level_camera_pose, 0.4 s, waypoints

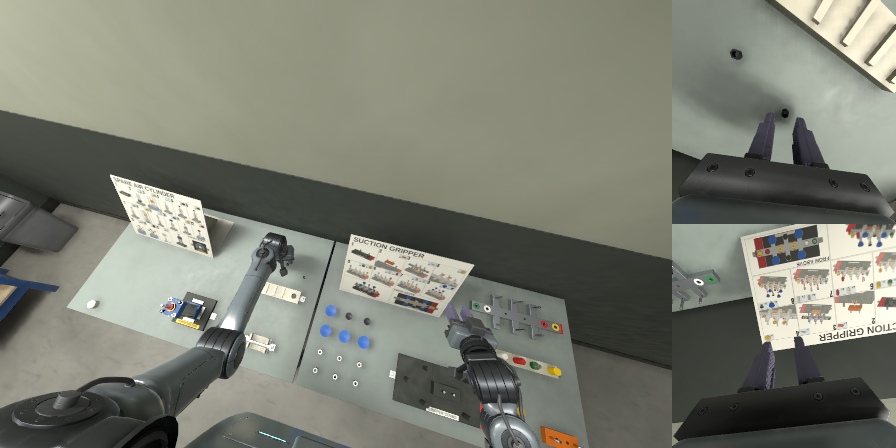R 343 677 57, 18 71 68, -97 1 26, 30. L -218 957 287, 0 100 -1, -100 0 -9, 28. Base. Head 15 64. Camera 991, 0 90 44, 100 0 0
R586669264518571568403501526030 L446739322500600499400500491028 B500500500 E500500

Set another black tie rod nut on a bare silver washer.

L445743322500600500400500490028
